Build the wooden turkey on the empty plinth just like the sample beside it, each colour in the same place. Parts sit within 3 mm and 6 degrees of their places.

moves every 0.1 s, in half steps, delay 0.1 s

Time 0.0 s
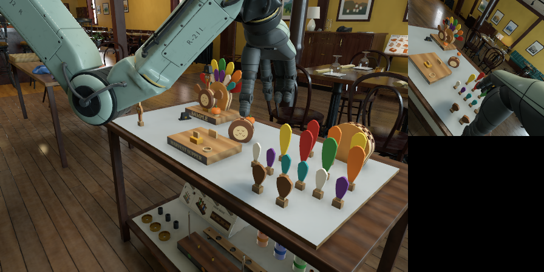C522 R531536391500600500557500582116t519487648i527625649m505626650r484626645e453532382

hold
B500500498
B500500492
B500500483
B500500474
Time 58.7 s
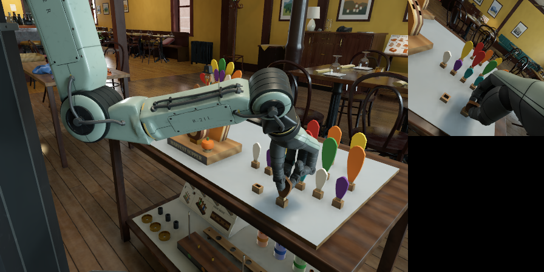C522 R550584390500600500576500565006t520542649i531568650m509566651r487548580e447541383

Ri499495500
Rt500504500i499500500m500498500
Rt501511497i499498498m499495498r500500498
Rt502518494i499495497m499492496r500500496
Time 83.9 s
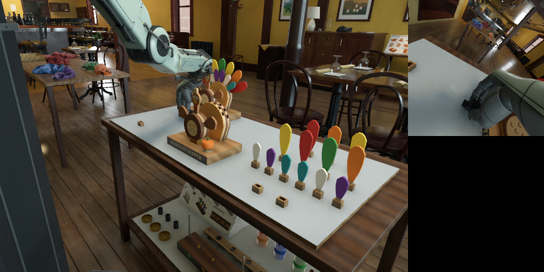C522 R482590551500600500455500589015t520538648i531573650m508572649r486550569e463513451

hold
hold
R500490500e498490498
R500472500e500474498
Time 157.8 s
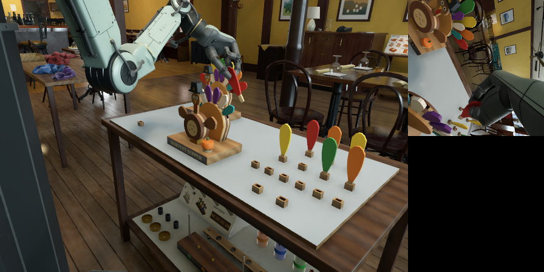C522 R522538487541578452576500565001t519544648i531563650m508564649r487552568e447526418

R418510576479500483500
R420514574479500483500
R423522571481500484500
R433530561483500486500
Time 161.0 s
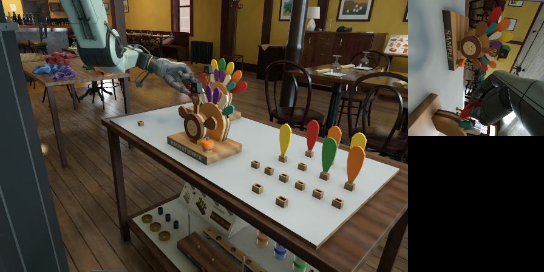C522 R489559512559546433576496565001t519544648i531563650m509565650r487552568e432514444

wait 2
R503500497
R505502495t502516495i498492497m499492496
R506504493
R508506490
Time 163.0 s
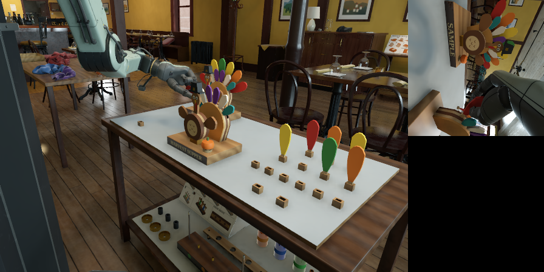C522 R492562508559546433576496565001t518544648i531563650m509565650r487552568e433517440

R506504491
R506504491
R506504493
R506504493
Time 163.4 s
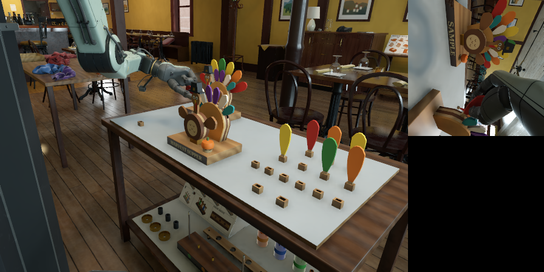C522 R493562507559546433576496565001t520544648i531563650m509564649r487552568e434518439

R506504493
hold
hold
hold
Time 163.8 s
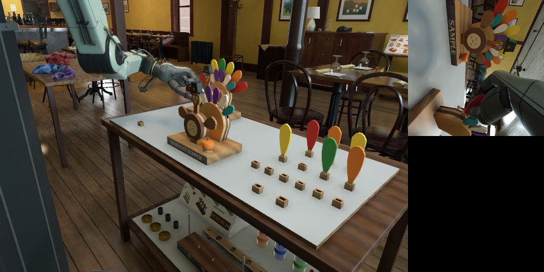C522 R493563506559546433576496565001t520544648i531563650m509564649r487552568e434518438

R500500498t502511496i498495498m499495497
R500500500t500503499i500499499m500499499
Rt500499500i500501500m500501500
hold
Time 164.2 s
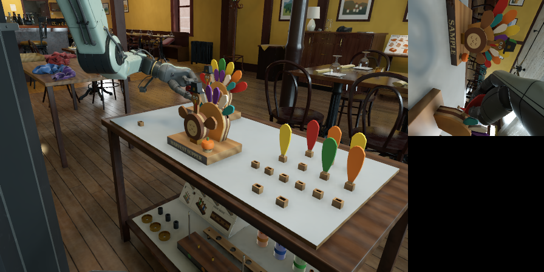C522 R493563506559546433576496565002t520543648i531564650m509564649r487552568e434518438

Rt500499500i500501500m500501500
Rm500501500
Rt500497500i500504500m500504500
Rt500492500i500510500m500509500r500498504
R495496505t500491500i500512500m500511500r500497507
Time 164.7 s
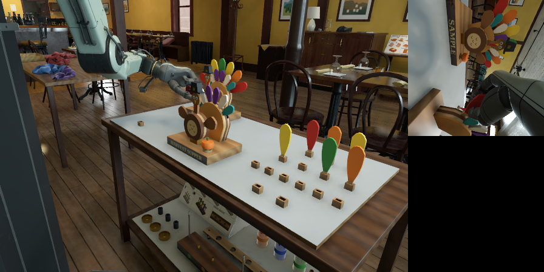C522 R493563506559546433576496565007t520541649i531566650m509567650r487552568e434518439

R489490514t500495500r500497508
R477480528t500499500r500499506
R467472540t500501500r500499505
R466462544
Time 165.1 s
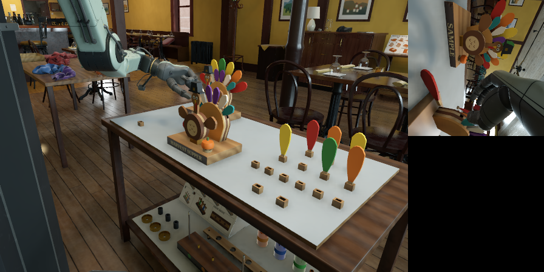C522 R491560509559546433576496565026t520533649i531578650m509578650r487549576e433516442

R473456537502502502500t500501500r500500502
R503456513507500506500
R539462482510500508500m499500500
R567480456513500513500
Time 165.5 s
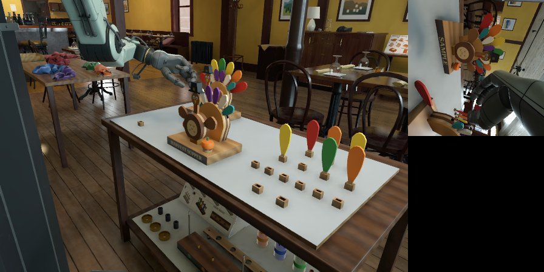C522 R486551517558549434576496565025t520534649i531578650m509578650r487548579e431512447

R584494443515500514500
R589502440517500514500
R589506442517498514500
R589506440517498514500
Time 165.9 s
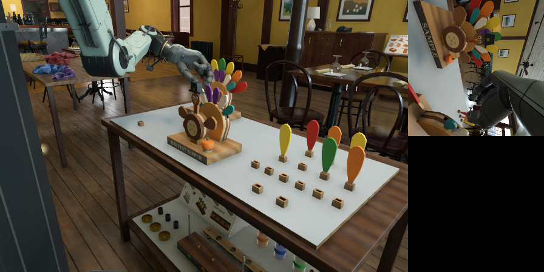C522 R503550506551562441577497564025t520534649i531578650m508578650r487548580e439521433

R592506438517500516500
R592506438517500516500
R589508440517500514500
R587508441517500514500
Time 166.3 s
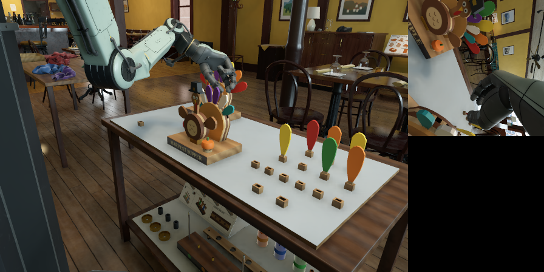C522 R523552493543576451577498564025t520535649i531578650m508578650r487548580e446525421

R589506442517498514500
R591506440517498514500
R592508438517500514500
R592508438517500514500
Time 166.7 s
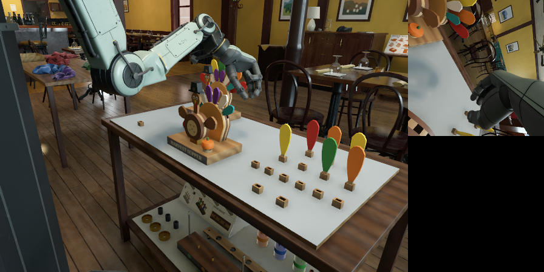C522 R543554480533586462576499565025t520535649i531578650m508578650r487548580e453526414

R589508440519500515500
R591506440519500515500
R592506438517500514500
R592508438517500516500
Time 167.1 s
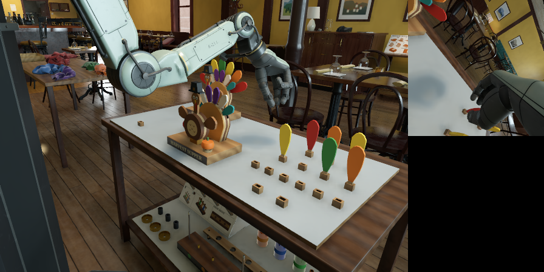C522 R563556467522594475576499564025t520535649i531578650m508578650r487548580e463525409

R589510440517500514500
R589508440517500514500
R587508439517500514500
R584510443517498514500
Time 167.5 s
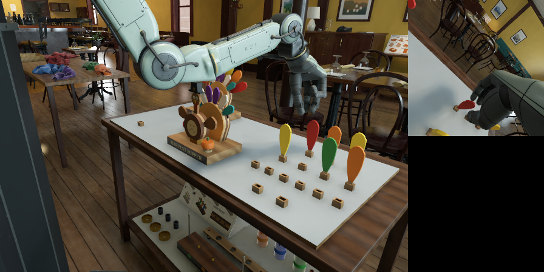C522 R583558454510599488576500565025t520535649i531578650m508578650r487548580e479519406

R577518449516498512500
R555530463510500508500
R531542480505502503500
R511550494502500500500
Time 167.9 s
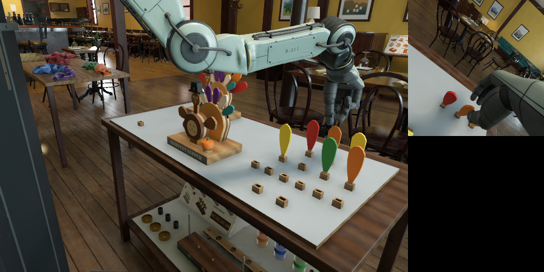C522 R599563443500600499576500565025t520535649i531578650m508578650r487548580e495509401

R500552502
R498540502
R498524502
R498510502
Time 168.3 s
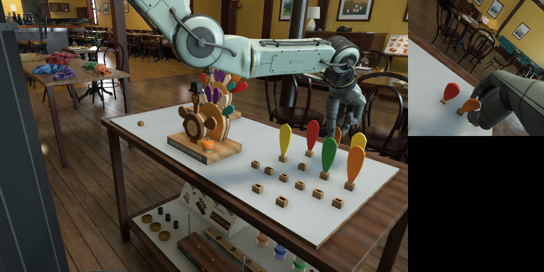C522 R600573442500600500576500565025t520535649i531578650m508578650r487548580e497507400

R498504502
R500500500
hold
Rt500501500i500499500m500499500
Rt500505500i500495500m500496500
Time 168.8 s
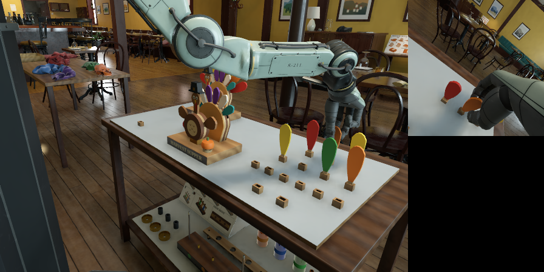C522 R600574442500600500576500565025t520535649i531578650m508578650r487548580e497507400

Rm500496500
Rt500504500i500495500m500496500
Rt500504500i500495500m500496500
Rt500504500i500495500m500496500
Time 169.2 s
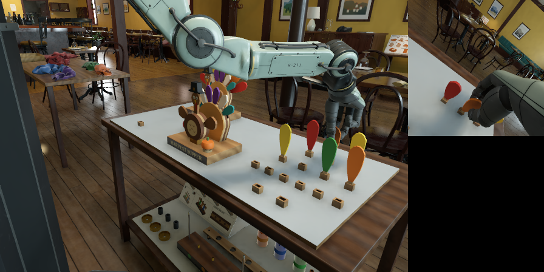C522 R600574442500600500576500565014t520540649i531572650m508573650r487548580e497507400

Rt500504500i499497500m500495500
Rt500504500i499500500m500495500
Rt500504500m501500500
Rt499504500
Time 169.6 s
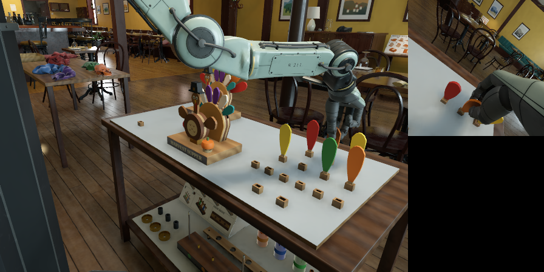C522 R600574442500600500576500565007t520545649i531570650m508569650r487548580e497507401

Rt499504500
Rt500501500i500498500m500498500
Rt501506497i500495498m499495498r500500499
Rt502513495i499491497m499492497r500500496
R500498500t502517493i498490496m499490495
R500488500r500500496
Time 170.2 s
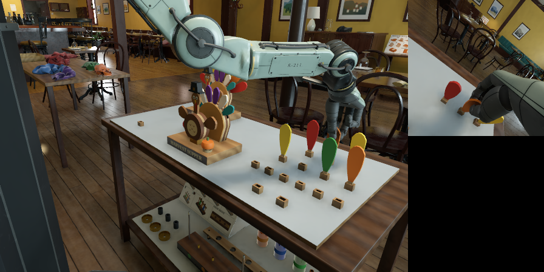C522 R600574442500600500576500565002t520548648i531569650m508570650r487549578e497507401

R498474500m499491496r500500497
R496450501r500500497
R493428505r500501497
R483412511498500498500r500501497
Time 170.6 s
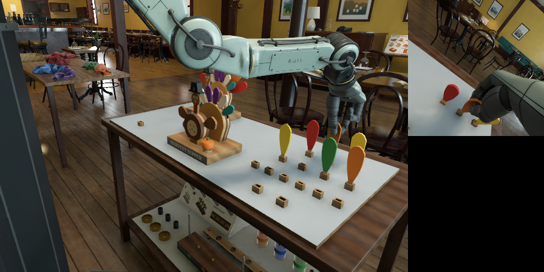C522 R600569442500600500576500565001t520549648i530569650m508569650r487549573e496508400

R471406518495500497500
R459408526493500496500r500501497
R449418534493502496500
R433446544489500493500
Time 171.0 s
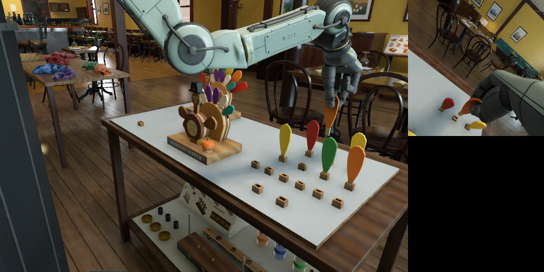C522 R594548446504600497576499565001t519549648i530569650m508569650r487550570e492511402

R420468554488500491500r500501498
R411488560486500491500
R406498563486500489500
R404504563486500489500
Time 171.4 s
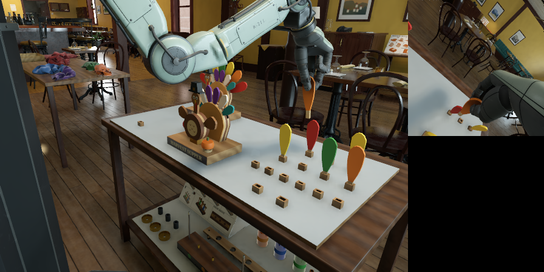C522 R578540457511599488576499565001t519549648i530569650m508569650r487551567e480518408

R404504563486500491500
R406504563484500490500
R407504561484500488500
R407504561486500489500
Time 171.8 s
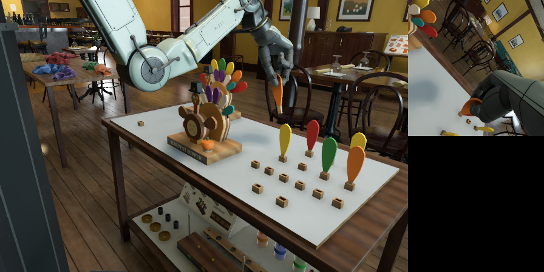C522 R557540470520595477576499565001t519549648i530569650m508569650r487551567e465523413

R407502561486500489500
R407502561486500489500
R407502561486500489500t501515494
R407504561486502491500
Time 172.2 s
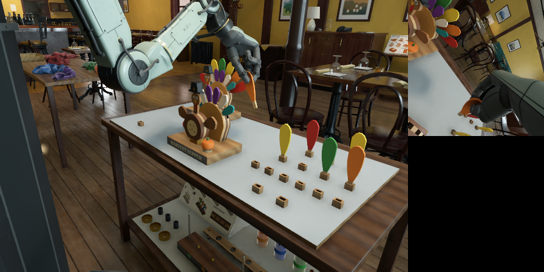C522 R536540484529590467576499564001t519549648i530569650m508569650r487551567e454525417

R406504563486502491500
R407504561486500489500
R407504559486500489500
R407504557486500489500
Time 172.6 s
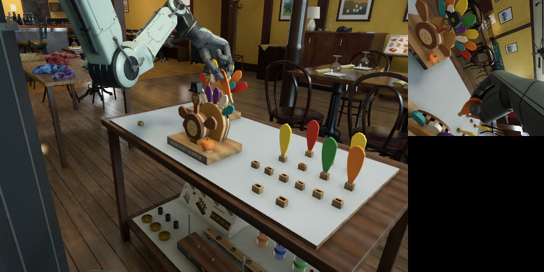C522 R515541497537583457577499564001t519549647i530569650m508569650r487551567e446524424

R413504552488500491500
R430508530491500494500
R452512506495500497500
R477514491
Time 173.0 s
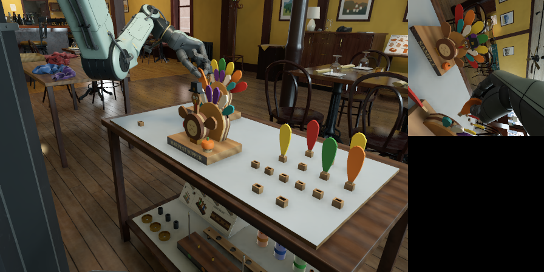C522 R497542507543575450577498564001t519549647i530569650m508569650r487551567e439521432

R497512487
hold
hold
hold
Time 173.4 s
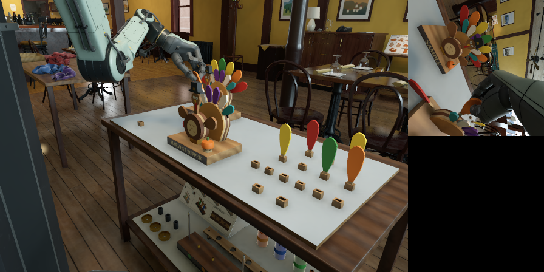C522 R494544505543575449577499564001t519549647i530569650m508569650r487551567e437522430

R500500500
hold
R501500496498500500500
R499502496
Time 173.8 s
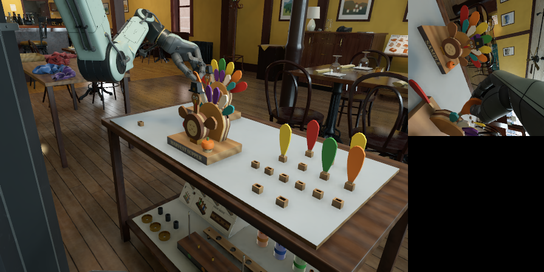C522 R494544505543575449577499564001t519549647i530569650m508569650r487551567e437522431

R497502495498500500500
R497502493
R499502496498500498500
hold
